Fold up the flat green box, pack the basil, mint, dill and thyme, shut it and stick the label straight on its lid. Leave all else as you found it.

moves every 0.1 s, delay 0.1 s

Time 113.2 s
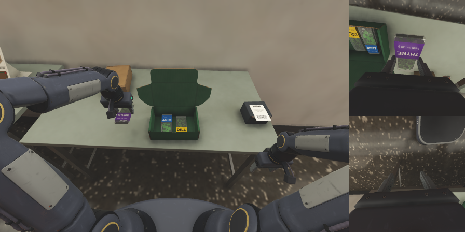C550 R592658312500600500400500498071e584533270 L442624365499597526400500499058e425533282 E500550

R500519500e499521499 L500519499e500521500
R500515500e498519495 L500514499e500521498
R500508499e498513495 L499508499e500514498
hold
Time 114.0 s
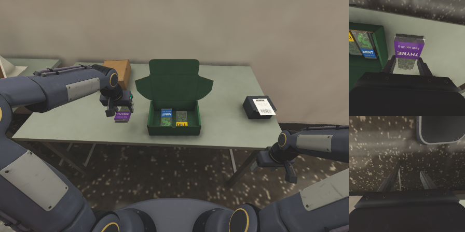C550 R592656312500600500400500498071e584533269 L442623365499597526400500499058e425532281 E500550

R497487501500492500500 L520503506
R494473504501484501500 L541507513500501500500
R494467506501481501500 L554507511502501500500
R493468505501481501500 L555504504506500499500
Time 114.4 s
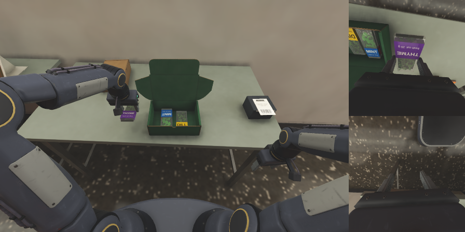C550 R591651313499600501401500486071e582531264 L450624368499597526400500499058e428533286 E500550

R492468507501481501500 L556501501508500499500
R491469509501481501472 L556501501508501500500
R490471513501480501500 L557502502508501500500
R489475516501480501500 L557502502508500500500
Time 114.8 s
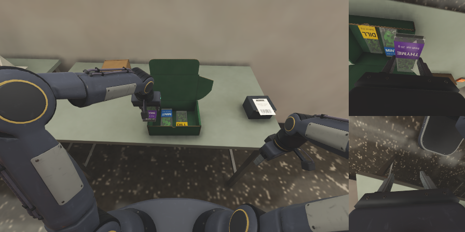C550 R588638316498600502408499460071e579529256 L473625370500594534400500500058e439533291 E500550

R489481518500481501500 L555502505506500499500
R489485520501481501500 L554506508
R488487523501481501500 L546516509501500500500
R487487525501481501500 L538528508
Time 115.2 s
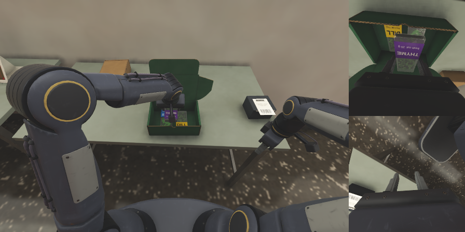C550 R583629324496600502423498436043e579529256 L497627373500591542400500500058e453536295 E500550

R486487527501481501500 L522538505
R486487527501481500500 L508544502
R485487527501481500500 L499538499
R485487527501481501500 L498529498500500499515
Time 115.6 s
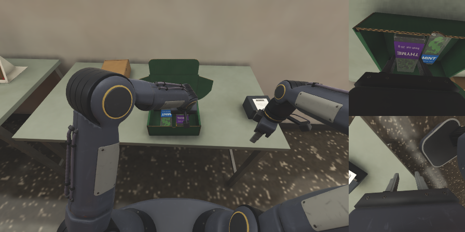C550 R578624335494600501444498417043e580531264 L507642376499591542400500499058e466543303 E500550

R486487527501481501500 L499515499
R486488527501481501500 L499505499500500500500
R485487527502481501500 L499498499
R486487527502481501500 L499497499
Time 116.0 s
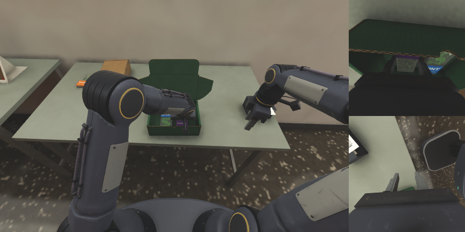C550 R572619347493600500469498405043e581533273 L507650376500591542400500499062e469546305 E500550

R486487527501481501500 L500497499
R487488526501482501500
R491492516501488500500
hold
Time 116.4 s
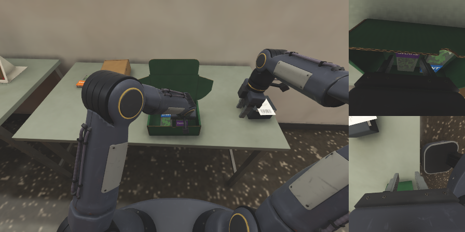C550 R566614358491600500497499400043e581536283 L507649375500591542400500500073e469545305 E500550

hold
L499499499
hold
hold
L498500499
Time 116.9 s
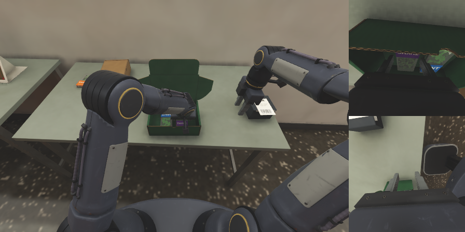C550 R566613360491600500501500400043e581536284 L507649375500591542400500500073e469545305 E500550

R498499499
hold
L499499500
hold
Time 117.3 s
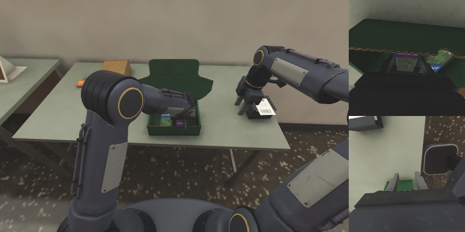C550 R565613360491600500500500400043e581536284 L507649375500591542400500500073e469545305 E500550

hold
R488488511499500500496 L499478499
R477477523498499500500 L498456499500500500468
R470471530498499500500 L493447498500502500500
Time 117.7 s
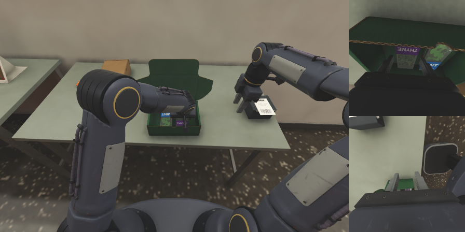C550 R562610363491600499500499400043e580537285 L507644376500591542400500500073e468544304 E500550

R472473530498499500500 L486454497499505501500
R475476532498499500500 L480469497498510501500
R478479536 L477481497497515502500
R483485539499500500500 L474489496497517503500
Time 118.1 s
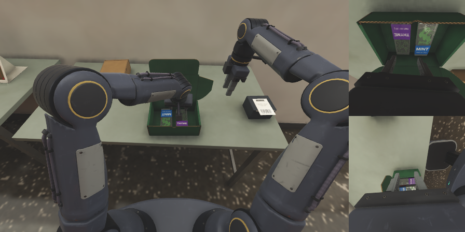C550 R553601374491600496502496400039e573542300 L502628375502591541400499507058e456538298 E500550

R488491540 L473490495497517503500
R489501537 L472491495497516502500
R485510534500499500486 L470490495496517502500
R481523522 L469490495496518503500
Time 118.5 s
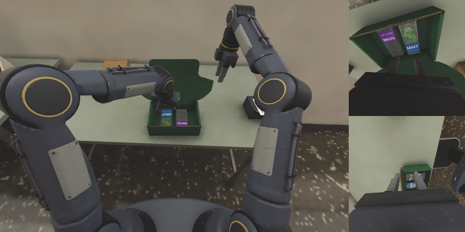C550 R546597393491599494502495400039e562556318 L490624373509593535406496534041e443536296 E500550

R479535508 L468489495496519503500
R485529498 L469489494497519503500
L468488494497519503500
R499502499 L469489496496518503500
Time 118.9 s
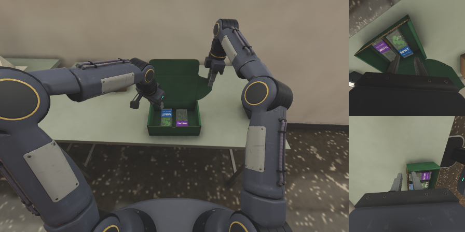C550 R539608396491599494503494400025e558562323 L478620371513595528417495555041e432536293 E500550

L471489497496518503500
L471487498496519503500
L471484500496519503500
L472481504496519503500
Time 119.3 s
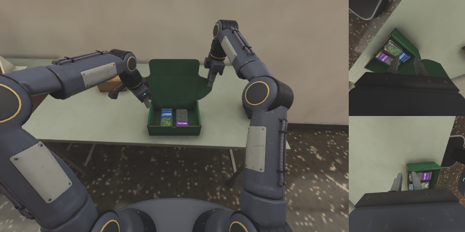C550 R539609396491599494503495400025e558561323 L464614370515597517438496578041e425537291 E500550

L475480507497519503500
R500500499 L476478509497519503500
L476478509496519503500
L479480510496518503500
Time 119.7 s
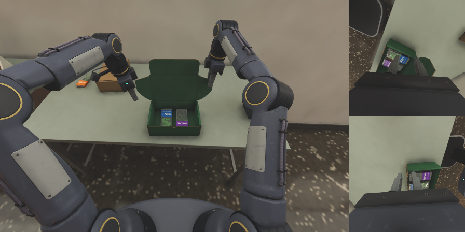C550 R539609396491599494503495400025e558561323 L453605373515599508461498592041e422539293 E500550

L482482512497518503500
L487484520497517503500
L493486531497515503500
L501491535498512502500
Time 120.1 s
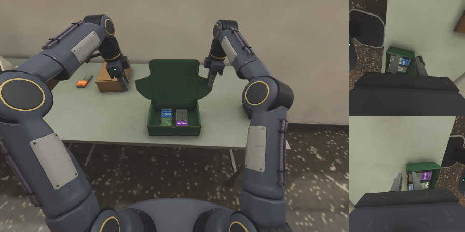C550 R539609396491599494503495400025e558561323 L447599379512599500483502599041e423545302 E500550

L506498531499508502500
L509504524499506501500
L510506521500505501500
L512513517500504501485
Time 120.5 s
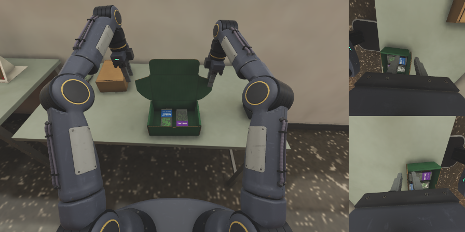C550 R539609396491599494503495400025e558561323 L448598393510599495498505600041e433558318 E500550

L517525507
R500500498500500500474 L518533499500500500460
R500502498 L511524496
R500504498 L505513498
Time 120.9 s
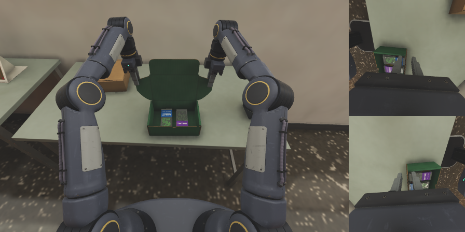C550 R539609396491599494503495400025e558561323 L455608396509599495500505600018e437563323 E500550

L501504499
R500501499
hold
hold
hold
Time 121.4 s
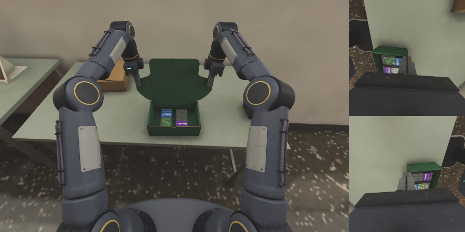C550 R539611396491599495503495400002e558561323 L455610396509599495500505600002e436562322 E500550

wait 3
R501500498
hold
hold
R500500494500508499500 L500502495500493500500
R500500490500516499500 L501502491500485501500
R499500488501519499500 L501502489500481501500e488489488
R498500489500519499500 L502502489500481501500
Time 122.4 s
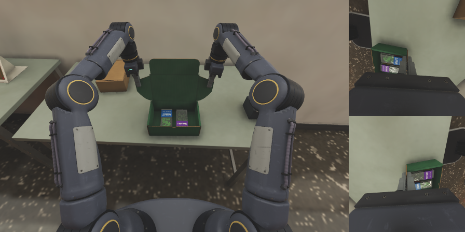C550 R539611394491600497488496401002e560558320 L456610394509600497487504599002e435559320 E500550

R498500490500519499500 L502502489500480501500
R497500490500519499500 L503502489500480501500
R496500490500520499500 L504502490500480501500
R496500490500519499500 L504502490500481501500
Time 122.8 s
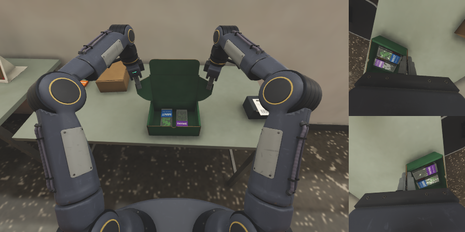C550 R538610390492600500461497408002e562552315 L457610390508600501460503592002e431554315 E500550

R495500491500519499500 L505502491500480501500
R495500491500519499500 L505502491500480501500
R494500491500519499500 L506502491500480501500
R493500491500519499500 L506502492500480501500
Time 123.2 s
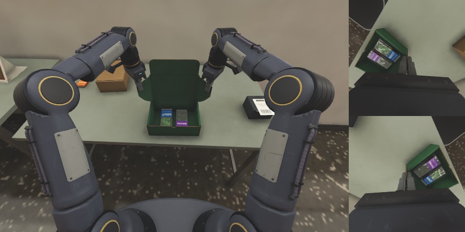C550 R536610387493600503437498422002e562547310 L459610387507600504437502577002e431549311 E500550

R493500492499519499500 L507502492499480500500
R492500492499519499500 L507502493499480500500
R492500493500519499500 L508502493500480500500
R491500493500519499500 L508502493500480501500
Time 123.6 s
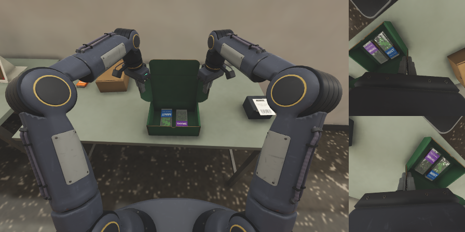C550 R533610384495600506418499443002e560544307 L461610384505600506418501557002e432546307 E500550

R491500494500519500500 L508502494500481500500
R491500495500519500500 L508502495500481500500
R490500495500519500500 L509502495500480500500
R490500496500518500500 L509502496500480500500
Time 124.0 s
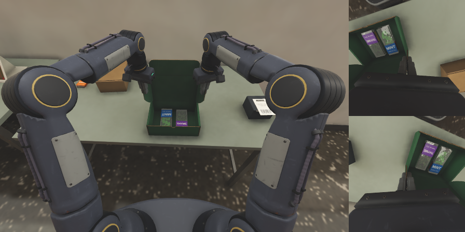C550 R530611382497600508405500468002e558541304 L465610382503600508406500533002e435543305 E500550

R490500496500519500500 L509502497500480500500
R490500497500518500500 L508502497500481500500
R491502496502516500500 L507504495503484500500
R492504493506513500500 L505506492506487499500
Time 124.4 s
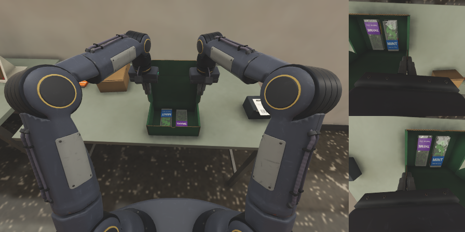C550 R527611381499600509400500491002e554540303 L468610382501600509400500509002e438542304 E500550

R495507488511507500500 L503510489512492499500
R498511485516502500500 L500513486516496500500
R499513484518500500500 L499515485518499500500
R499514485518499500500 L499515485518500500514
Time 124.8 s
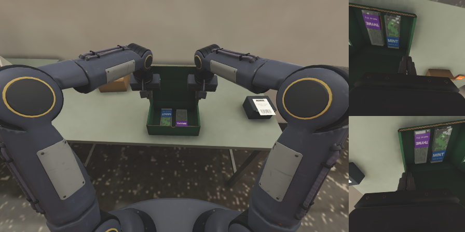C550 R525614377501596529400499504002e555534294 L470613377500596530400501497002e436536295 E500550

R500514486517499500500 L499515486517500500500
R500514487516500500500 L500515487516499500500
R499509490510500500500 L500510491510499500500
R499503496 L501503496
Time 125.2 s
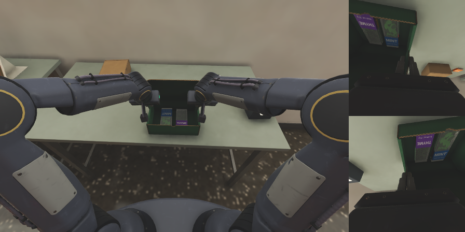C550 R525619372501585553400499504002e556529282 L470619372500585553400502497016e435531283 E500550

hold
hold
hold
hold
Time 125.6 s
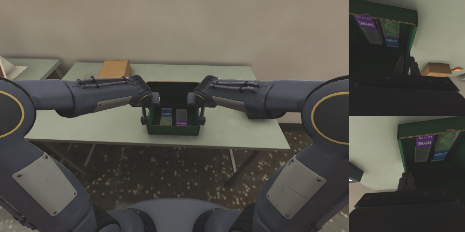C550 R525620371501585553400499504002e556529281 L470620372500585553400502497016e435530282 E500550

hold
hold
L502499499
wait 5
L500498498
L500495496
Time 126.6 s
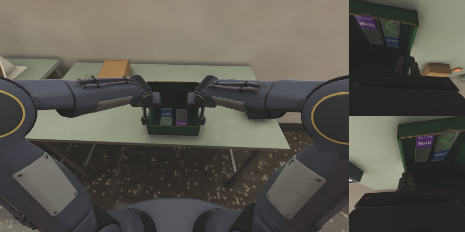C550 R525620371501585553400499504002e556529281 L470620372500585553400502497016e436530282 E500550

L499478489500501500500
L498462483499502499514
L494461485496500495500
L491475491492498491500
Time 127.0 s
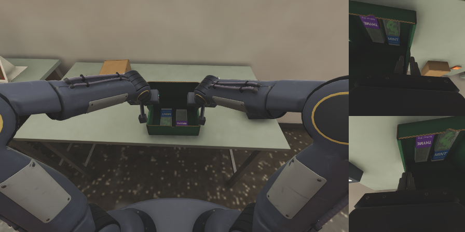C550 R525620371501585553400499503002e556529281 L470612368501585553400502498016e432529276 E500550

L491486497490497487500
L492491499489496485500
L491493499488496485500
L491494500488496485500
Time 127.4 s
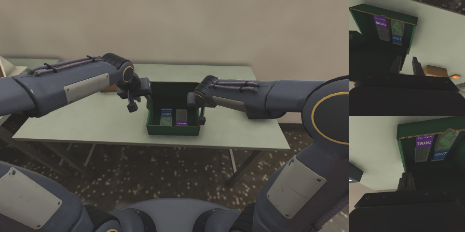C550 R525620371501585553400499503002e556529281 L466604366514590542402519493030e427529273 E500550

L490494500488496485500
L490494500488496484500
L490494500488496484500
L490494501488496485500
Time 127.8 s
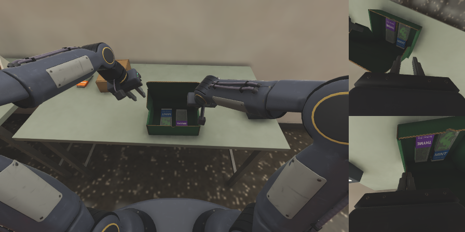C550 R525620371501585553400499503002e556529281 L462602366530591529408535484030e424531276 E500550

L490494501488496485500
L492495500488496485500
L493495500488496485500
L495495501488496485500
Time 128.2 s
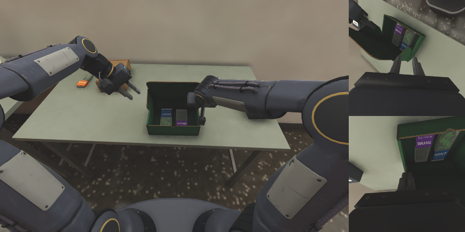C550 R525620371501585553400499503002e556529281 L458599367551585515421553470030e421534281 E500550

L496494502488496485500
L498494501488496485500
L499495501488497485500
L501495502488496485500
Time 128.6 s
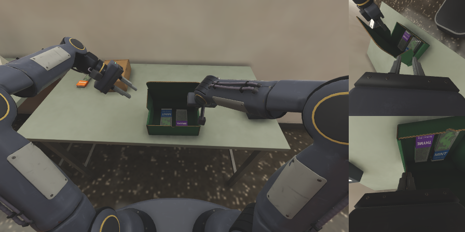C550 R525620371501585553400499504002e556529281 L456597367568573504435562455030e418538288 E500550

L502494503488496485500
L503494502488496485500
L504495502488496485500
L505494502489496485500
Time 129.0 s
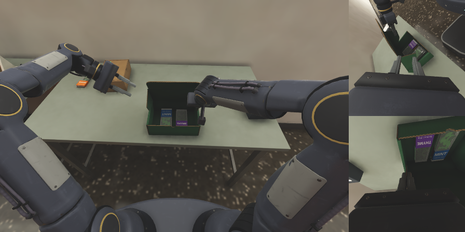C550 R525620371501585553400499504002e556529281 L456595368581559497450565443030e415543295 E500550

L506494502489496485500
L506495502488496485500
L506495503488496485500
L506495503489496485500
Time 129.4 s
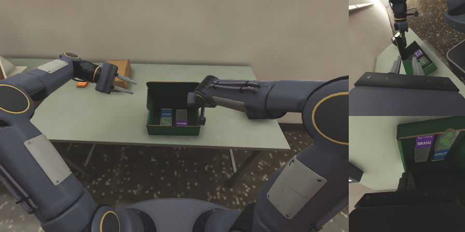C550 R525620371501585553400499504002e556529281 L459593370593537494471562428030e412548299 E500550

L507496502488496484500
L507496501488496485500
L508496501488496485500
L512495501489496486500
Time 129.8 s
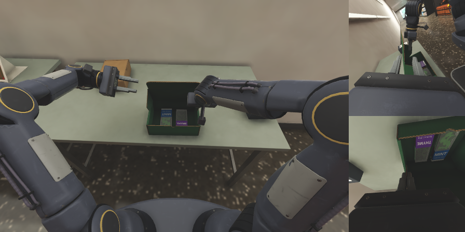C550 R525620371501585553400499504002e556529281 L461592371599514495488554416030e409552302 E500550

L527496501493498490500
L541496501497499496470
L535497500
L518498499
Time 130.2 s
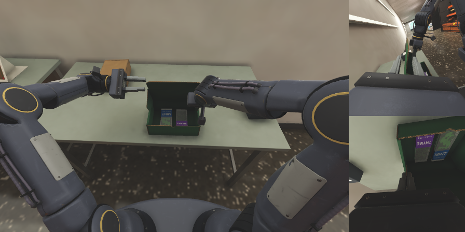C550 R525620371501585553400499504002e556529281 L471590372600499498498545411030e410554304 E500550

L505499499
L502499499
hold
hold
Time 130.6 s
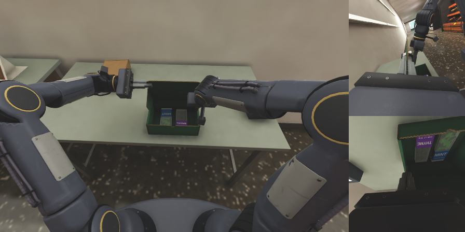C550 R525620371501585553400499504002e556529281 L476590372600500498498545411002e412553305 E500550

hold
hold
R501499499500500500500
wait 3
R500500499500500500514
hold
R500501499
R500501499500500501500
